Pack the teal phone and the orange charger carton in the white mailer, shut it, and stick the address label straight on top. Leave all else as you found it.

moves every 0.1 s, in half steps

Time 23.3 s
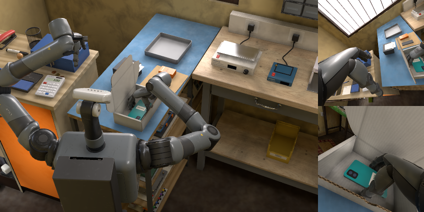C544 R467845599493599486410499543079t517499624i528594625m506595624r483597621e544817527 L409752585499600500494500400096t517513622i529394623m506393625r482393621e335753535

R500496500
R500474500r500499500
R499448501m500499500
R502426504m500497500
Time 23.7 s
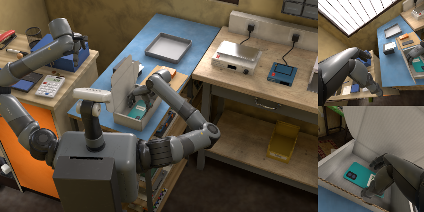C544 R467840599493599486410500543080t517499624i528594625m506597625r483595621e544815528 L409752586499600500494500400096t517513622i529394623m506393625r482393621e335753535

R507418510500504500500
R525436526500524500500m500498500
R541458544500544500500
R553468557500556500500
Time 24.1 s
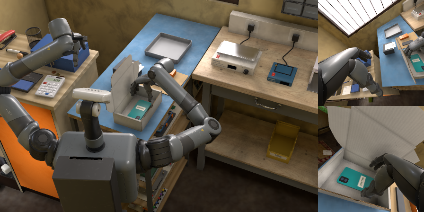C544 R472826605491599487418500558079t517499624i528594625m506595625r483595621e545809530 L409752586499600500494500400096t517513622i529394623m506393625r482393621e335753535

R559472566501558499500
R558478573501558499500
R553484581501558499500
R548492596501560499500
